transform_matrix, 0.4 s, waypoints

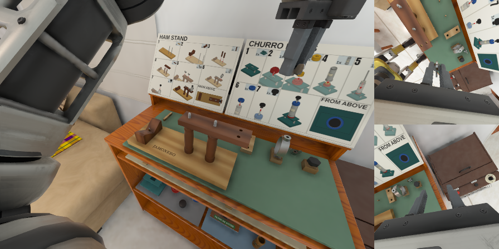R 434 -317 260, 51 -14 -85, -26 -97 0, 50. L 449 -21 346, -1 0 -100, 70 -71 0, 15. Base. Camera 117 38 425, 70 34 -62, 44 -90 0
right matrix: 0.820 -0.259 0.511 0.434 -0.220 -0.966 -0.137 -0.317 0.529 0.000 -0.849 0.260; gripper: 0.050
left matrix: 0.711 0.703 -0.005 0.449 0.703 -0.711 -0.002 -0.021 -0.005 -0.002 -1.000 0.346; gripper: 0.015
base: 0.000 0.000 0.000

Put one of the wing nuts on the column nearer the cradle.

left matrix: 0.628 0.778 -0.006 0.458 0.778 -0.628 0.000 0.123 -0.004 -0.005 -1.000 0.349; gripper: 0.000
